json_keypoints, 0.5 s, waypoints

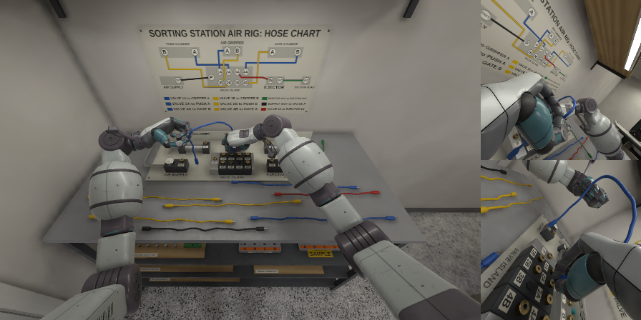R 760 31 90, 42 23 -88, 0 97 25, 0, tips 20 49 151, 34 66 154, 8 72 154. L 649 176 240, -33 -92 -21, -91 37 -21, 0, tips 24 -47 134, 28 -65 136, 9 -56 78. Base. Head 0 45. Camera 117 -1 663, 71 0 -70, 0 -100 0
{"right": {"points": [709.2, 3.7, 196.0, 759.6, 21.1, 88.0, 759.5, 40.5, 92.9], "thumb": [20.1, 49.1, 151.3], "index": [33.8, 66.2, 153.6], "middle": [8.0, 71.7, 154.3]}, "left": {"points": [688.4, 287.1, 264.4, 640.2, 180.0, 237.7, 658.3, 172.7, 241.9], "thumb": [24.1, -46.7, 133.6], "index": [27.8, -64.6, 135.7], "middle": [8.9, -55.6, 78.3]}, "base": [0.0, 0.0, 0.000], "head": [-0.001, 0.785]}

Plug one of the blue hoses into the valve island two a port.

{"right": {"points": [712.9, 5.0, 185.3, 762.4, 21.7, 76.8, 762.4, 41.2, 81.6], "thumb": [23.6, 67.8, 144.3], "index": [30.9, 57.0, 150.0], "middle": [8.4, 59.4, 148.8]}, "left": {"points": [690.7, 287.4, 265.4, 642.2, 180.3, 239.2, 660.4, 173.0, 243.3], "thumb": [28.0, -69.1, 120.1], "index": [32.9, -43.5, 120.2], "middle": [8.9, -55.5, 79.0]}, "base": [0.0, -0.1, 0.000]}
